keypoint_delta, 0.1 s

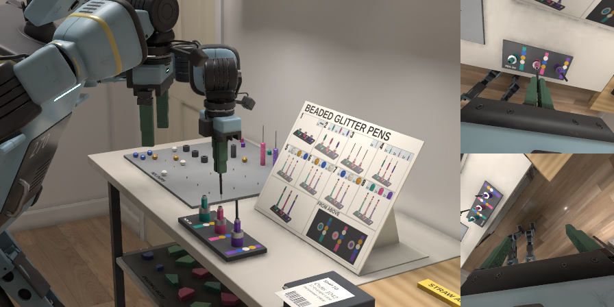R -132 321 1177, 0 100 0, -11 0 -99, 110. L -23 482 1458, 0 100 -1, 48 -1 -88, 4. Base. Camera 1454, 0 30 96, 100 0 0

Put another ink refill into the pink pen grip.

R500500500 L501503500496500505500500497 B500500500
